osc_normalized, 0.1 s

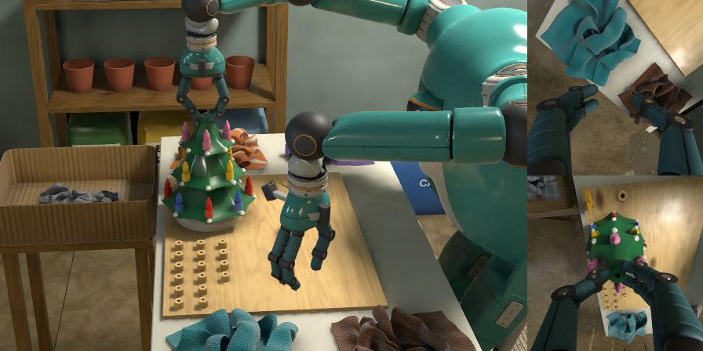R 601 -61 1011, -1 1 -100, -100 4 1, 12, tips 0 -15 144, 12 15 146, -12 15 146. L 462 456 965, 1 0 -100, -75 -66 -1, 46, tips 0 32 145, 12 -32 146, -12 -31 146. Base. Camera 631 1543 1714, -9 -88 -47, -100 9 1

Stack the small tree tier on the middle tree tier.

[0.002, -0.001, -0.023, 0.000, 0.001, -0.007, 1.00, 0.000, 0.000, 0.000, 0.000, 0.000, 0.000, 0.000, 0.000, 0.000, 0.000, 0.000, 0.000, 0.000, 0.000, 0.000, 0.26, 0.000, 0.000, 0.000, 0.000, 0.000, 0.000, 0.000, 0.000, 0.000, 0.000, 0.000, 0.000]
